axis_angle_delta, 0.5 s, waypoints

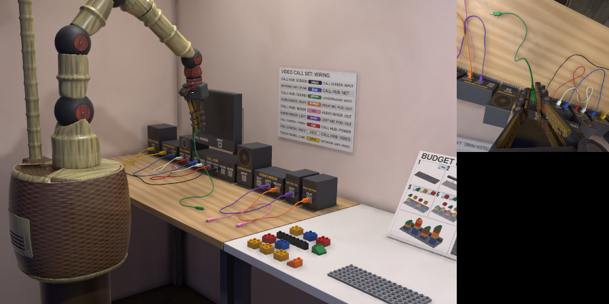R 585 12 1064, 17 5 -98, -31 95 -1, 11. Base. Camera -852 -1718 1451, 66 72 -21, 74 -68 0

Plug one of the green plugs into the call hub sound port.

position: 7.7 6.3 -18.2; rotation: 0.01 -0.04 -1.00 22.3; gripper: 0.0
base: 0.0 0.0 0.0
